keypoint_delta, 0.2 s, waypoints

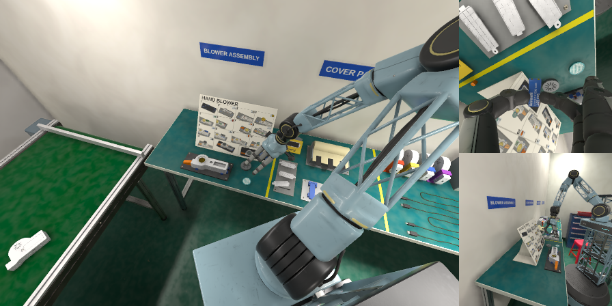R 178 794 608, -25 95 19, -74 -6 -68, 15, tips 0 -22 158, 30 102 174, 0 16 160, -30 106 171. Camera 1714, 0 78 62, 100 0 0

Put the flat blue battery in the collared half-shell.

R444495507493504473518505489t500508497i500506496m500489494r500502499
